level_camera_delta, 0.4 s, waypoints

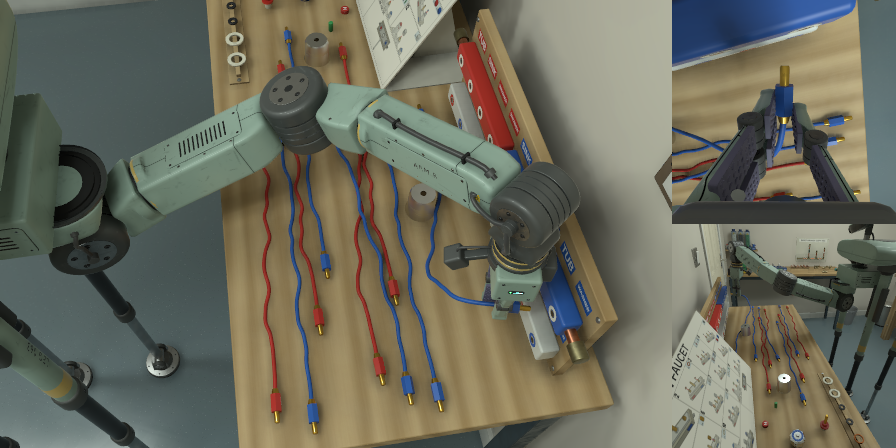R 227 792 350, 8 100 -1, -10 0 -100, 13. Base. Camera 935, 0 86 52, 100 0 0

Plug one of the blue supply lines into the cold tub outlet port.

R501476529500471500487 B500500500
